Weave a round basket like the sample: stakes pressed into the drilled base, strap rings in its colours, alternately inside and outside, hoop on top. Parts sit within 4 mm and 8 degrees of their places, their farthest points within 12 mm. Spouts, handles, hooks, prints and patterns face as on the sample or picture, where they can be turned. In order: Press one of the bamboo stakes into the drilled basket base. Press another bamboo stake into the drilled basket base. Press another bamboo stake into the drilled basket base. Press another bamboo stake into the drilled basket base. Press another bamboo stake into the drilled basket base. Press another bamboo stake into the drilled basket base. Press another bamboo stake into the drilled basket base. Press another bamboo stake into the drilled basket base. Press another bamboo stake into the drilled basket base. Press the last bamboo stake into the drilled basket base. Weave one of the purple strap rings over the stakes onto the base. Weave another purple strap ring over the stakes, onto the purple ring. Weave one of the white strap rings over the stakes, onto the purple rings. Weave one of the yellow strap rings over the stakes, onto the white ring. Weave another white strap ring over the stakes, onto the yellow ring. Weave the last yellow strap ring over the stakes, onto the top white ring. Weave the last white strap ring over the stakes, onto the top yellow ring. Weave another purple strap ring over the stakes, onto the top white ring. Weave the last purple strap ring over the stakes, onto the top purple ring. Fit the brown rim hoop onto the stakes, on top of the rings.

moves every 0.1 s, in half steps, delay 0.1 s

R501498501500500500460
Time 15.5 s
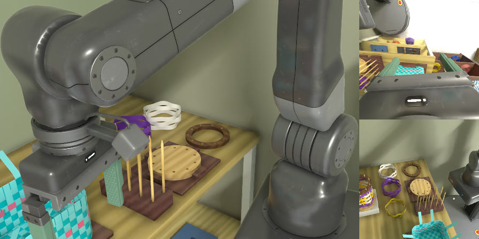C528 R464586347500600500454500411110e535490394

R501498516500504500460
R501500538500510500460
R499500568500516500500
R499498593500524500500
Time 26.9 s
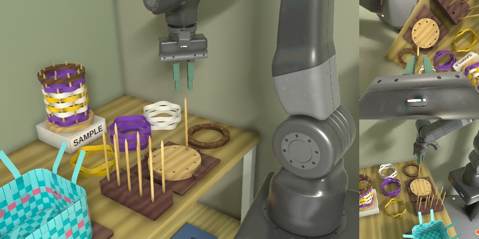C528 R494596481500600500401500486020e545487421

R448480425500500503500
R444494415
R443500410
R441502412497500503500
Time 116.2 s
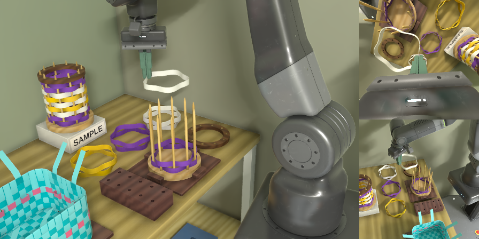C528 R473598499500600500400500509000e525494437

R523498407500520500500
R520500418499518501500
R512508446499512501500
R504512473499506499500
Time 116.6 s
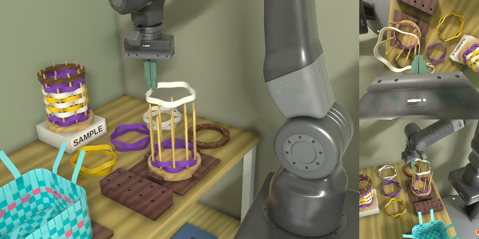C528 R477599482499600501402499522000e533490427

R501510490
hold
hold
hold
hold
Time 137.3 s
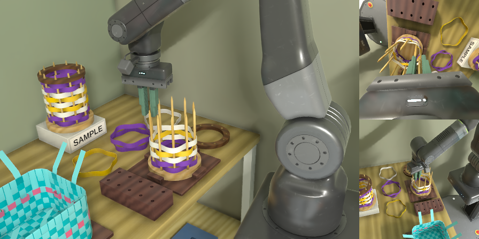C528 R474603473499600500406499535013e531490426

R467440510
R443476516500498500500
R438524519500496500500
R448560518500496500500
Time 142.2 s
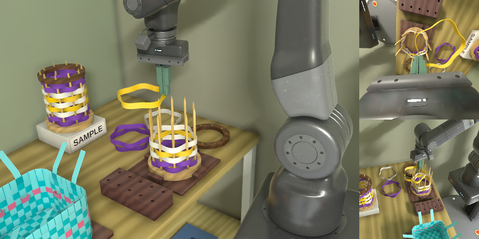C528 R490599475499600500407499536000e546487420

R564508491
R534512495
R511510497500502497500
hold
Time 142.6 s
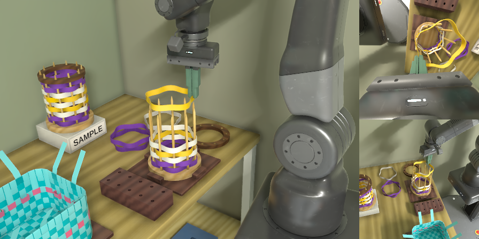C528 R502600473499600500407499537000e550487417

hold
R500500500
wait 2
R500508500500504500500
R500516497500506500500
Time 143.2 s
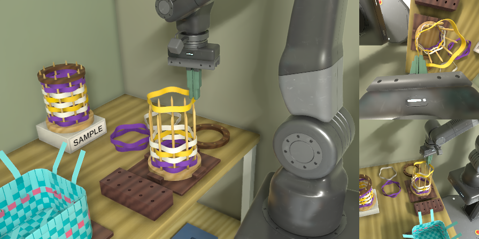C528 R502601473500600500408500538000e550487417

R500522497500504500500
R501526499500502500500
R500534500
R500544500
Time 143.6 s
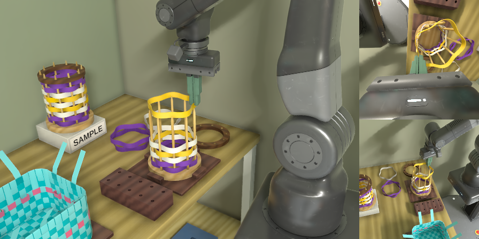C528 R502606473500600500409500541000e546487420

R500558500
R500566500
R500560500
R500546500500500500513
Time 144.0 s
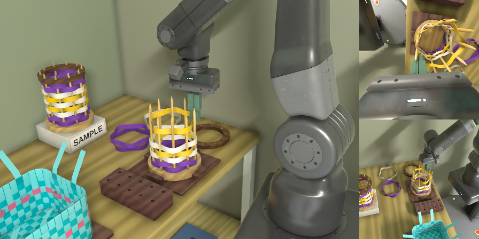C528 R502619473500600500409500541000e536489427

R501526499
hold
hold
hold
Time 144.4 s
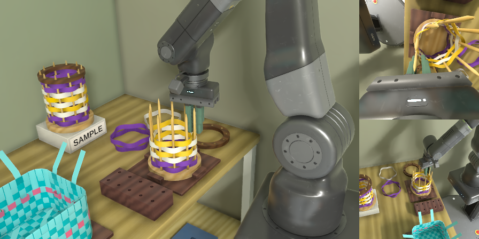C528 R502624473500600500409500541013e534490429

hold
R499476499
R499448499
R501416499
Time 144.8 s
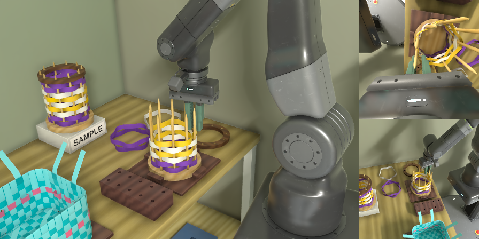C528 R502618473500600500409500541013e538489426

R503398500
R497396506500498500500
R489408517500496500507
R473442546500488500500
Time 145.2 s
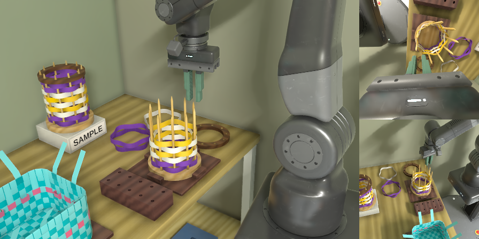C528 R501597475500600500408500540013e551487416

R458478572500480500500
R450518586499474499500
R450546586500472500500
R454564582500472500500
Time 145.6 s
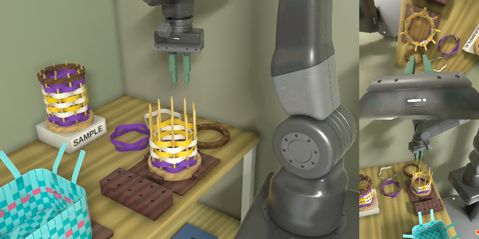C528 R490601494500600499402500520020e537489429

R457570576501472501500
R457572576501472501500
R457572576503472500500
R457572576503472500500
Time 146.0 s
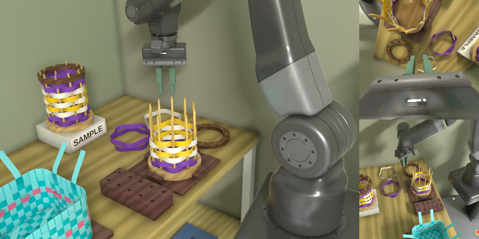C528 R482614508500600499400500502020e521498447

R457572573501474501500
R457572573501474501500
R457572573501472501500
R458570575501472501500
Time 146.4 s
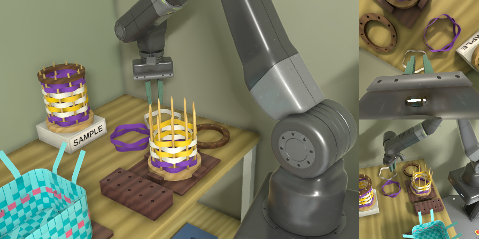C528 R472630524500600500402500482020e508511463

R460566570501474501500
R468552556500480500500
R478536538500486500500
R490516518
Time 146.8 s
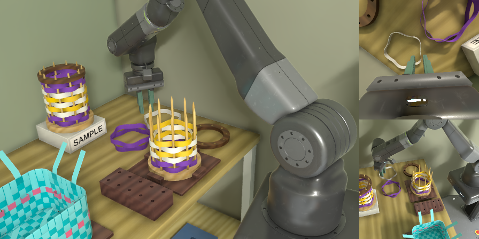C528 R465642537500600499406500467020e500524475

R497504503503498500500
hold
hold
hold
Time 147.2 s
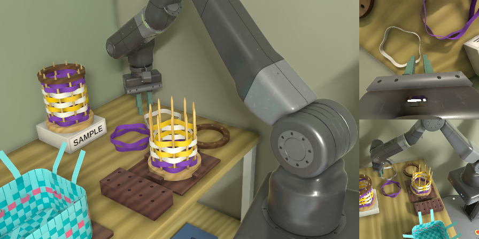C528 R465643538500600500406500466020e499525475

hold
hold
R500496497
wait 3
R501510496500498500500
R501522496
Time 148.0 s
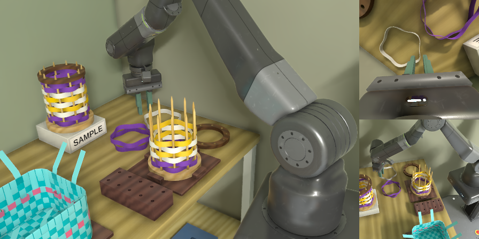C528 R465643538500600500406500466020e499525475

R501528496500496500500
R500524497
R500512497
hold
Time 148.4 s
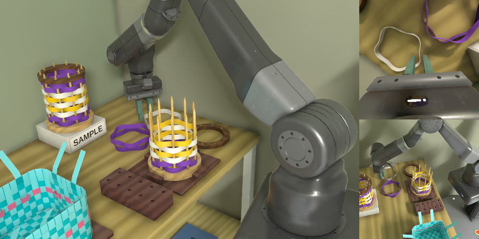C528 R465648537500600500407500464020e498528477

hold
R501498499500500500480
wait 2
R500498497
hold
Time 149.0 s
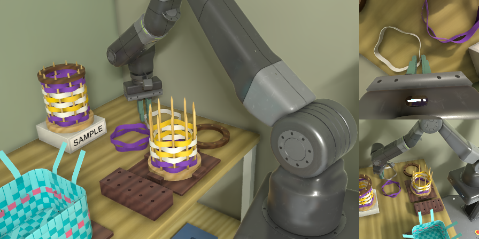C528 R465648537500600500407500464000e498528477

hold
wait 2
R501476496
R501450493501502501500
R504424479501508501500
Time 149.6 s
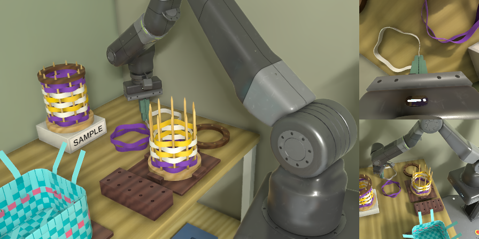C528 R465645537500600500407500464000e499525475

R509410463500514500500
R510402453500520500500
R512402449500522500500
R513402448500522500500
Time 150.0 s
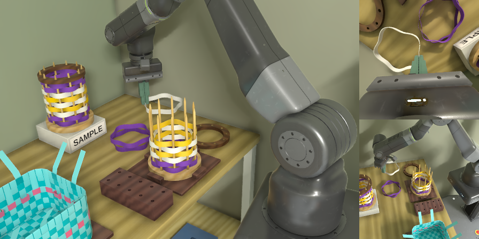C528 R466626530499600500403500475000e507512463

R513404445499522499500
R513408439499524499500
R515416432500524500500
R519436420500524500500
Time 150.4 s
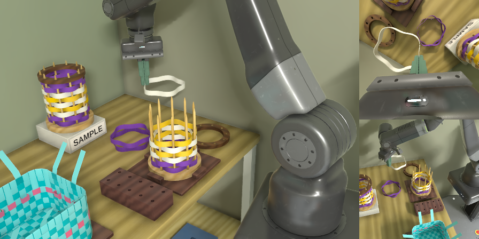C528 R469606518500600500400500492000e516500449

R522456405497524500500
R522478397497524500500
R524492396500524500500
R523498398500522500500
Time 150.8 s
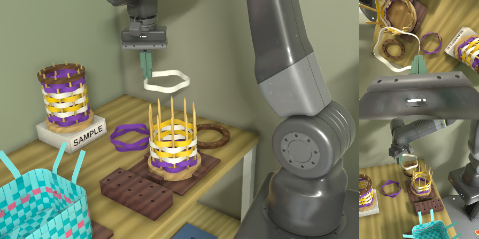C528 R473598497500600500401500510000e527493435

R521500410500518500500
R515506441500512500500
R509512469499506499500
R503510489
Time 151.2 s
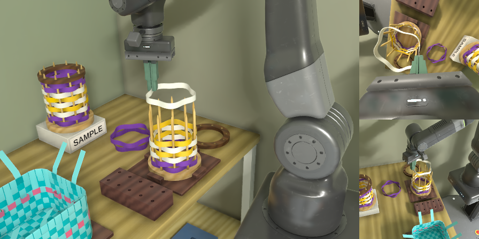C528 R477599481500600501402500522000e533490427

hold
hold
hold
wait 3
R501502501
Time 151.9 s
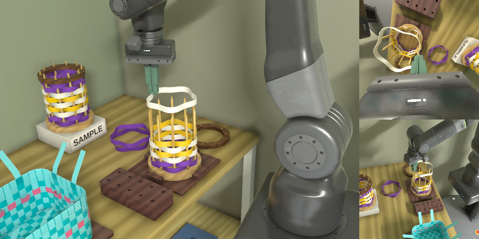C528 R477600481500600500402500522000e532490427

hold
hold
hold
R501506496
R500514494
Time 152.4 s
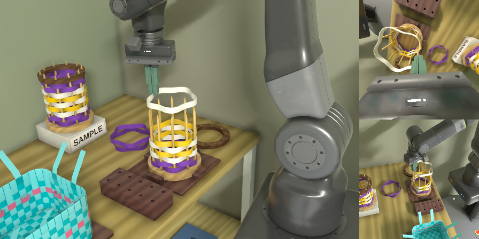C528 R477601481500600500402500522000e532490428

R500520494
R500522497
R500526500
R501534499
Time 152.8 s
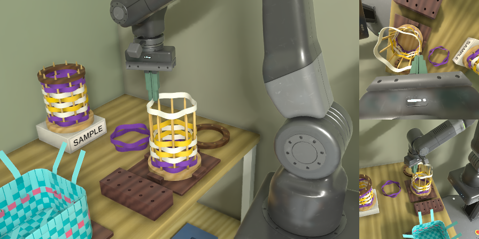C528 R477605480500600500402500522000e529491429

R501546499
R500556500
R501552499
R501540499501500501513
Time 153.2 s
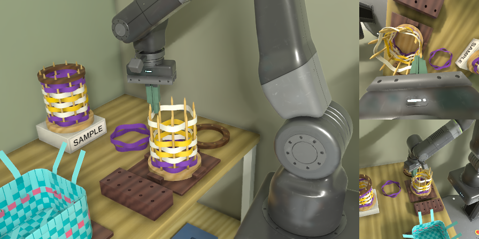C528 R477616480501600500402500522000e523493433

R501520499
R501506499
hold
hold
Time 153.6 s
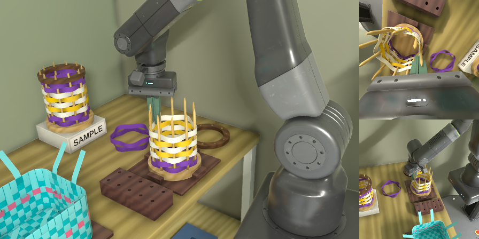C528 R477620480500600501402500522010e521494434

hold
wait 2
R501478499
R501454499
R501426499
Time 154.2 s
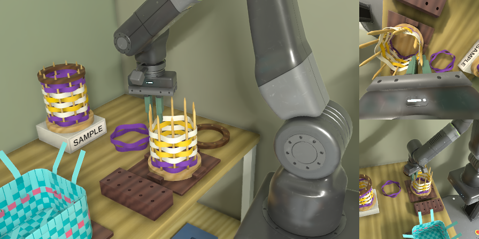C528 R477617480500600501402500522013e524493432

R500410503
R497414517500496500500
R491434537499490499507
R482464565499484499500
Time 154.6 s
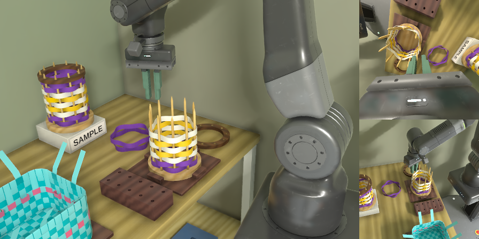C528 R476600483500600501402500520013e531490429

R475492586500478500500
R474524590500474500500
R477550582500472500500
R484574564500472500500
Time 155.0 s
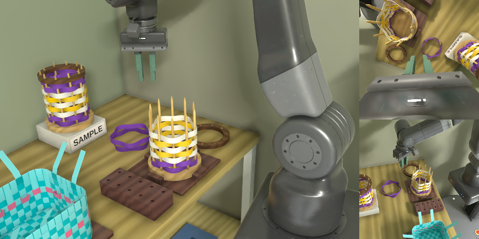C528 R471602502500600499400500501020e521496441

R488588545501474501500
R491594534501476501500
R493596532501476501500
R493596532501476501500
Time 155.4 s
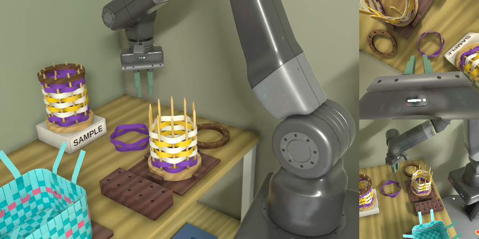C528 R469619510500600499401500484020e510505453

R493590530501478501500
R494570523500482500500
R497548514500488500500
R500522506503494500500
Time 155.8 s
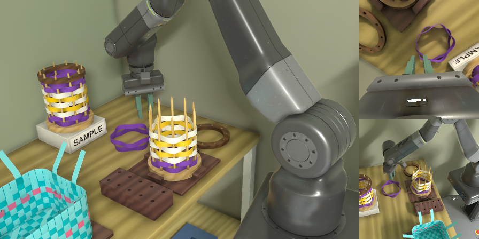C528 R467637517500600499405500469020e502514462

hold
R501498499
hold
hold
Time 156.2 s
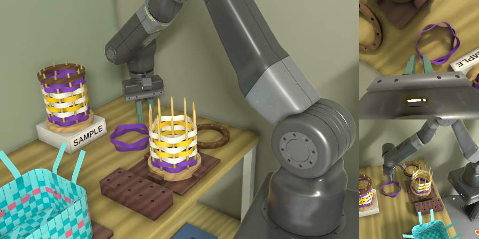C528 R467639517500600500405500468020e502514462

hold
hold
hold
R500496497
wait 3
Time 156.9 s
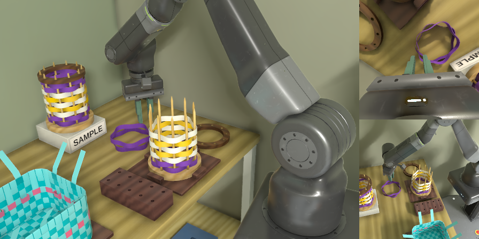C528 R467639517500600500405500468020e502514462

R500512497
R500524497
R500528497
R501522499500502500500
R501512499
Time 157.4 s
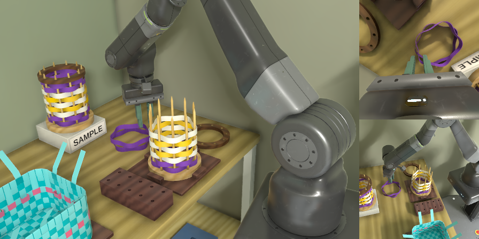C528 R467644517500600500405500468020e500517464

hold
hold
R501498499500500500480
hold
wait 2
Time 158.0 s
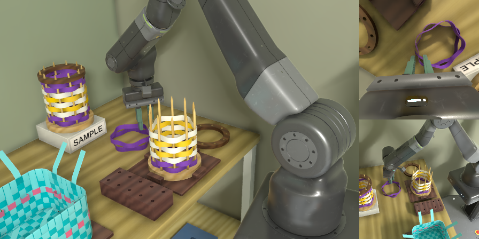C528 R467645517500600500405500469020e499517464

hold
hold
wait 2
R500476497
R501448496500496500500
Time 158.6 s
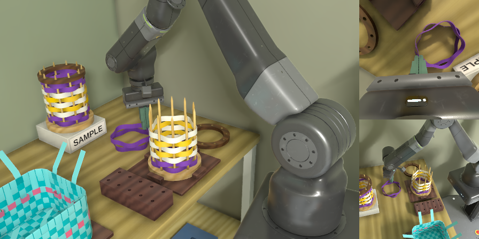C528 R467644517500600500405500469000e500516464

R506416492500490500500
R510398487500484500500
R513388485500478500500
R516388482500476500500
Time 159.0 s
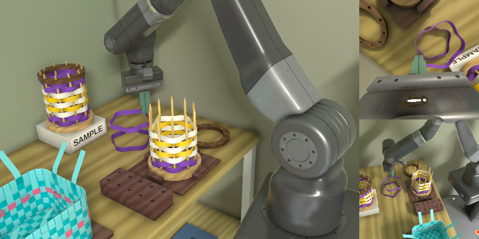C528 R468626515500600500408500460000e509506455

R516390479500476500500
R521394473500474500500
R536408456500472500500
R551430438500472500500
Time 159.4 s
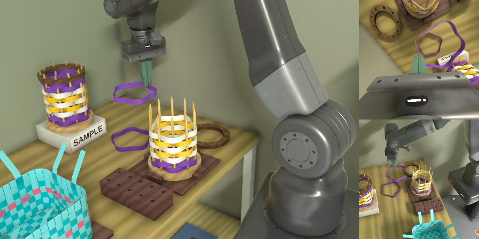C528 R472603511500600500417500444000e521496444

R561458423499472499500
R569484416499474499500
R566500419500478500500
R559506428500482500500
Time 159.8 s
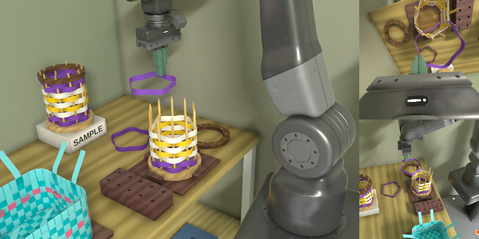C528 R485595494500600500430500428000e536490429

R539520454499488499500
R519530479499494499500
R506524494
hold
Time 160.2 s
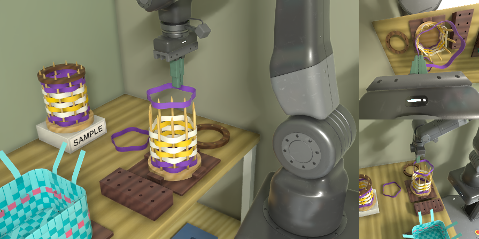C528 R492600486500600500436500423000e539489426

hold
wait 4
R500500500
hold
hold
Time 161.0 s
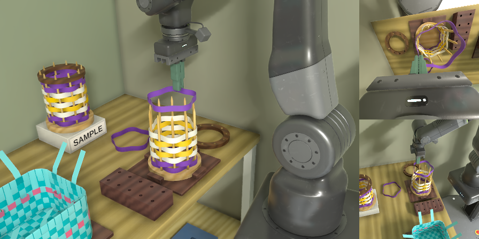C528 R492600486500600500436500423000e539489427

hold
R500508497
R499518496500502500500
R500524497
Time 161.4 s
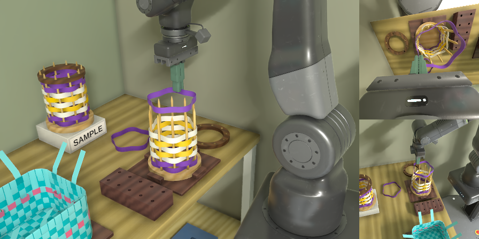C528 R492602486500600500436500423000e538489427

R501526499
R501536499
R501546499
R500548500
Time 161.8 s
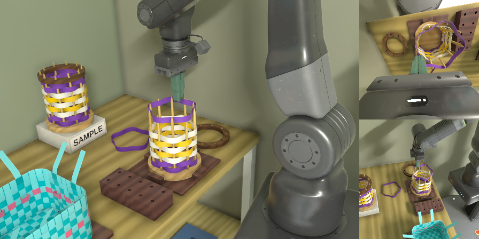C528 R492612486500600500435500424000e534490431

R501544499501500501513
R501526499
R501508499500500500500
hold
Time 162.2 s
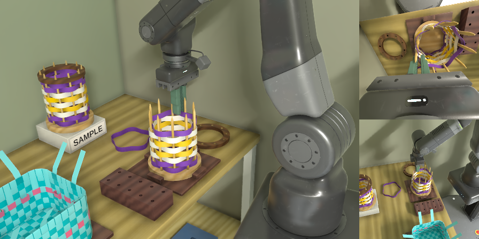C528 R492616486500600500435500424013e530491433

hold
hold
R501476499
R501450499
R501424499
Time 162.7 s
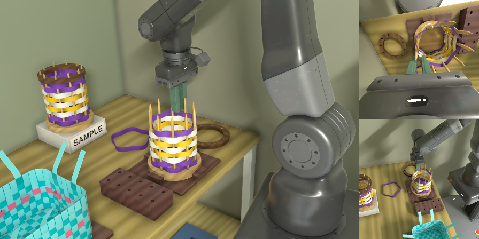C528 R492611486500600500435500424013e533490431

R497414503
R483430517
R467464535500498500507
R453510549500496500500
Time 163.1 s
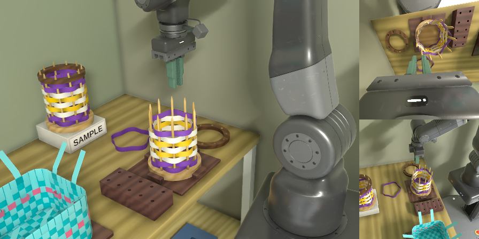C528 R489597489500600500436500423013e537489428

R449546556500496500500
R449568556500496500500
R451578553
R451582551500496500500
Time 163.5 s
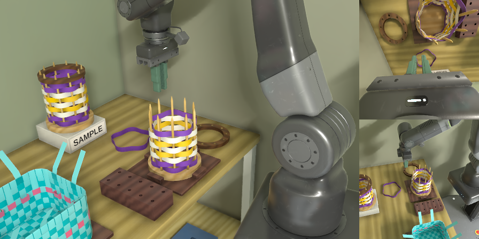C528 R478610502500600500438500422013e522496442

R454582551
R454582551501496501500
R454580551
R454580548501496501500
